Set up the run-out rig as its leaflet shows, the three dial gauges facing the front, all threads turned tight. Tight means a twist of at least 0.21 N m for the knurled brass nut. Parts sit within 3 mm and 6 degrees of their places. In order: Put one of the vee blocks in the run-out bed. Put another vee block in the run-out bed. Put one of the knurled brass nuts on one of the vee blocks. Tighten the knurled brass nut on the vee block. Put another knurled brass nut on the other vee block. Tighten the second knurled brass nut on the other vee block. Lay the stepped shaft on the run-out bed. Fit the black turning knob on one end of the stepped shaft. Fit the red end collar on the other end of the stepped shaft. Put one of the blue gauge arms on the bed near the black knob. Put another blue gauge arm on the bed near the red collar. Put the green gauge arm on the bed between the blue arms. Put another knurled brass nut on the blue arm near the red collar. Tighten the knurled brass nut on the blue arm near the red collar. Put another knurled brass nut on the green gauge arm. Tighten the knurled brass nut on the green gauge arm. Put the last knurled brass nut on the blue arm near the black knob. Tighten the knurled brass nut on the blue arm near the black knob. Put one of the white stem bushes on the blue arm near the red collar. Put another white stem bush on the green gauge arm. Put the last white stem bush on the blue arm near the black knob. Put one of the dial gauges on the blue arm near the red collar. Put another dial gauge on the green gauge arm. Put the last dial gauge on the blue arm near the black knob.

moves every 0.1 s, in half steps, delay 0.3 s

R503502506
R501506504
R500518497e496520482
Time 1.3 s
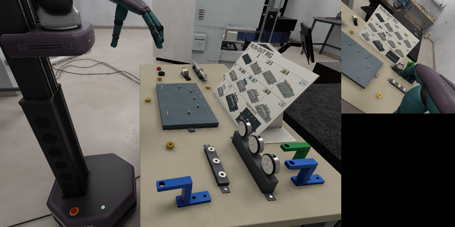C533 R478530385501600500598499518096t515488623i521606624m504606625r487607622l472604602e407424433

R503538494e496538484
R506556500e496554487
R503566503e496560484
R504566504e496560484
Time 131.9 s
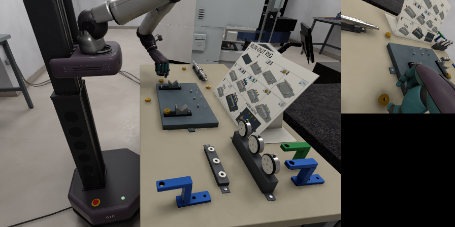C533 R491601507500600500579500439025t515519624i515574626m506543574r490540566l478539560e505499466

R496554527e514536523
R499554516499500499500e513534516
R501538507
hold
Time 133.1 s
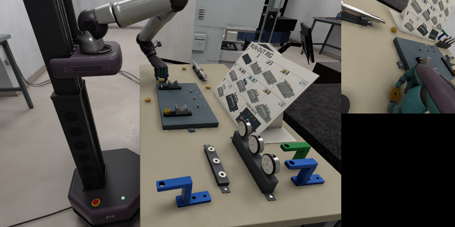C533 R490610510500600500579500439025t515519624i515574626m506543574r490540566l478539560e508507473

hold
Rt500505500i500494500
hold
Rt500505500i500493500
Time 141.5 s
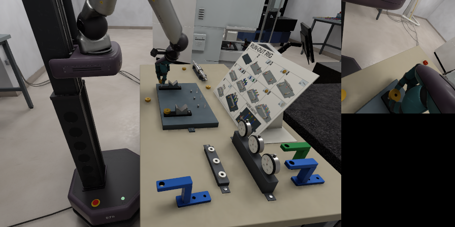C533 R491596476500600500446500584012t515526624i515563625m507544565r491541558l479539554e475472431

hold
R504504501t500504499i500497499m499500509r499499508l500501505
R504508501499500501500t500511498i501491497m500500507r499500506l500501504
R504514501t501517496i503484495m500500502r499501502l500501501
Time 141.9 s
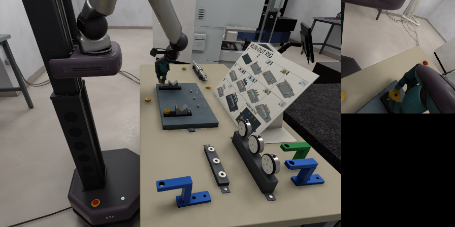C533 R491596476500600500446500584012t515526624i515563625m507544565r491541558l479539554e475472432

R504518501t501518495i503481494m500500497r500500497l500500497
R504518501r500500497l501500497
R504518501m500500497r500501497l501501498
R504516501t501518495m500500497r500501497l500501498
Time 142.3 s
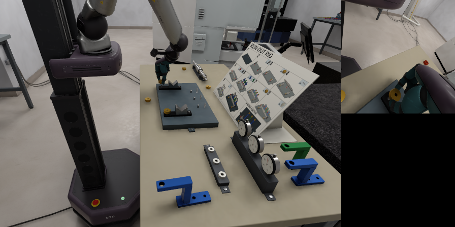C533 R491597476499600500446500584012t515527624i516564625m507544570r490541561l479540556e477473431

R503518500m500500497l500500498
R503520500m500500497r500501497l500500498
R504520501
R501498507 B500500500
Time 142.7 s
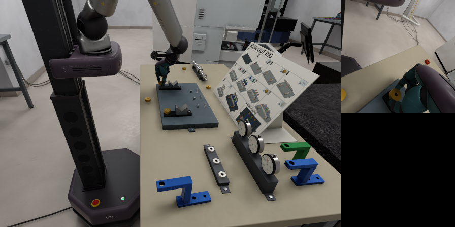C533 R491599476499600500446500584012t515527624i515564625m507544566r490541558l479540553e478474431

Rm500501498r500501499l500501499
hold
hold
Ri503485495l500501499
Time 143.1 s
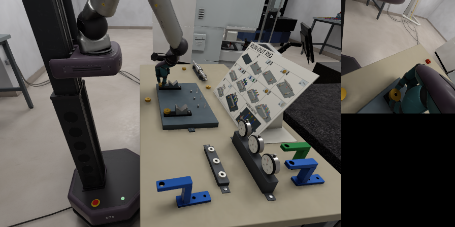C533 R491600476500600500446500584012t515526625i515562625m507544564r490542556l479540552e479475431

R500502503
R500500503499500504500
R503496506496500510500
R504494507491500517500
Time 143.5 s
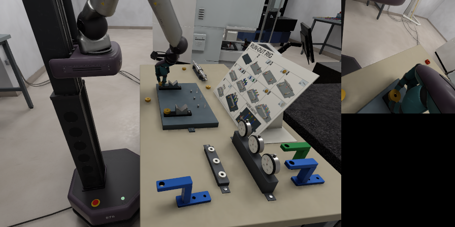C533 R491599477500600500446500584013t515525625i516561625m507545563r490543556l478542551e478474431

R506494509489500523500
R508498506490500524500t503520494
hold
hold
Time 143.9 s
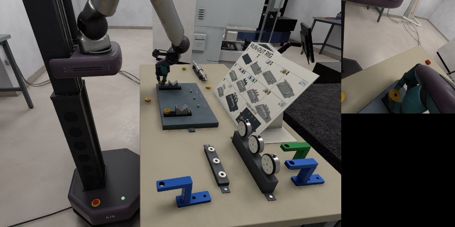C533 R491598478492600496446499584013t515526625i517562626m507545563r490543556l478542551e480474435

hold
hold
hold
hold
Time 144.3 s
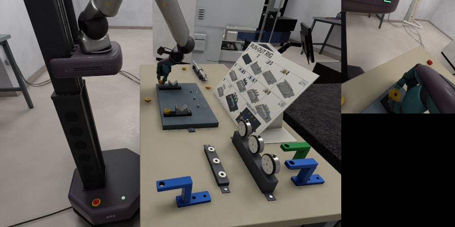C533 R491598478485599493446497584012t516526624i516563626m507545563r490543556l478542551e483476437

hold
R503504506
hold
hold
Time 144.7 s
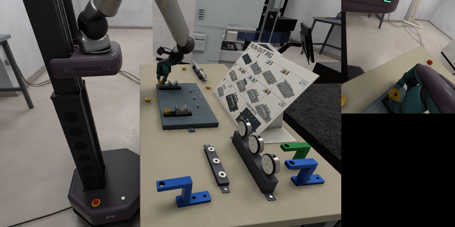C533 R491598477485599494446497584012t516527624i516563626m507545563r490543556l478542551e483475436

hold
R503502503
hold
hold
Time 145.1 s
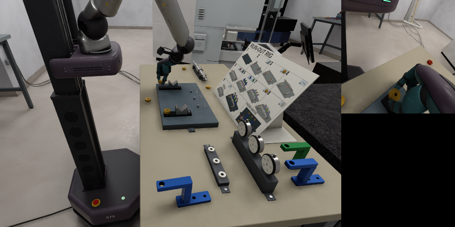C533 R491598478485599494446497584012t516527624i516563626m507545563r490543556l478542551e483476437

R504504499
R506506494501500499500
R507510493
R506512494
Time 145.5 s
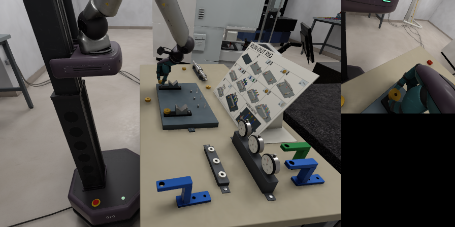C533 R491598478485599494446497584012t516527624i516563626m507545563r490543556l478542551e483475437

R504516499
R503518500
R504520501
R501502504 B500500500
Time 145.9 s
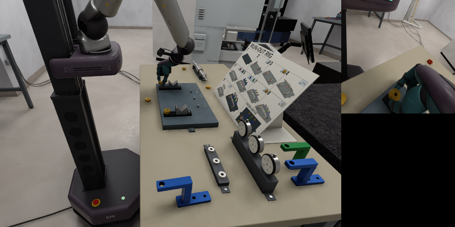C533 R491599477486599494446497584012t516527624i516563626m507545563r490543556l478542551e483476435

Rt502517496
Rt500513496i501487495
hold
Rt500506498
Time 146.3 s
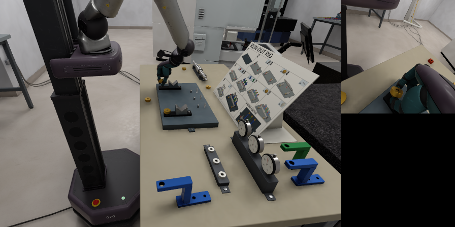C533 R491600477486599494446497584000t517538621i518552622m507545563r490543556l478542551e484477435

R504504501t500507498i501493498
hold
Rm500501500
Rt499498503i499503503m500499512r500497510l501497509
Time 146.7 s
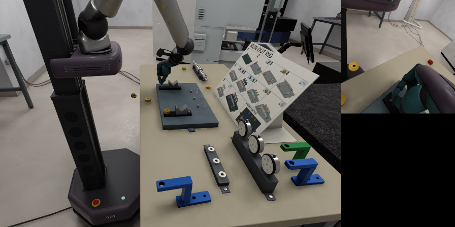C533 R491599477486599494446497584000t516540621i517551622m507545563r490543556l478542551e483476435

Rt499497503i499504503
Rt499498502i500502502
Rt499503500i500497500
Rt500505500
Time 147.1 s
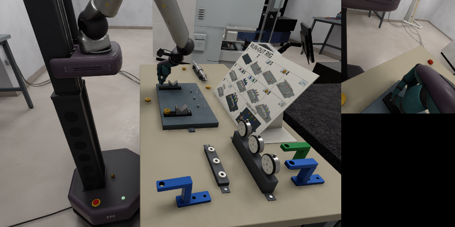C533 R491599477486599494446497584000t515538624i516554625m507543572r490540563l479539557e483477435

hold
Rt501500500i500497499
R503504503t501504498i501493498m500500498r500500499l500500499
Rm500500497r500500498l500500498
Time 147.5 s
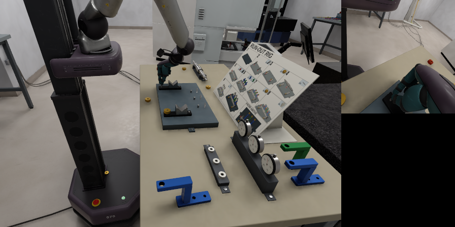C533 R491599477486599494446497584000t515540624i516553626m507544574r490540566l479539560e483477436

R503496503t500502499i500498499
R503482503t500491500i499510501m499500500r500501500l501500500
R504464501500506500500t500481501i498524502m500500502r500500502l500500501
R504450501500514500500t500480500i498526501l500500502
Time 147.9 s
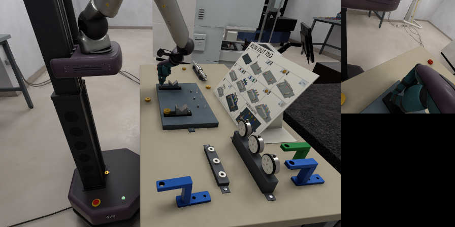C533 R491599477486599494446497584000t515539624i517551625m507544572r490540564l478539558e483477436

R504448501499522499500i499521499l500500501
R503452503497530500500i500508498m500500501
R503460503496536499500
R504464501497538500500
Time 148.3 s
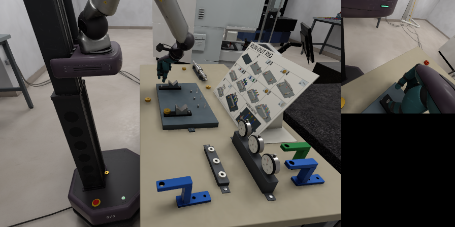C533 R491593477486599495449497586022t515521625i515572627m507544574r490540566l478539559e479473436

R504470501499536499500
R504476501499530499500
R503484500499522499500
hold
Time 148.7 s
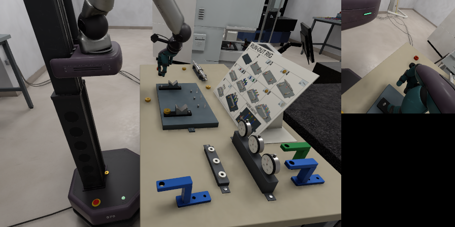C533 R491584478486599496470499595028t515517624i515576626m506544574r490540566l479539560e468464437

hold
hold
R503504503
B497499497
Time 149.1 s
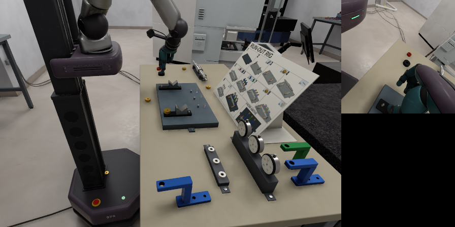C533 R491582478486599497480500598028t515517624i515576626m506544574r490540566l479539560e464461437

B489500497
B477500497
B466500498
B456500498
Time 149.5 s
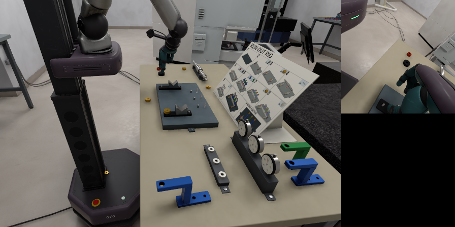C533 R491582477486599497480500598028t515517624i515576626m506544574r490540566l479539560e464461437

B447500498
B439501500
B433502502
B429503503
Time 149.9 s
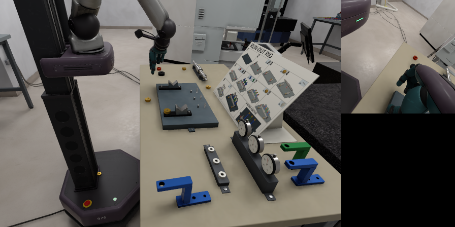C533 R474583474486599497480500598028t515517624i515576626m506544574r490540566l479539560e443460432

B427503502
B429503501
B432502501
B437501501
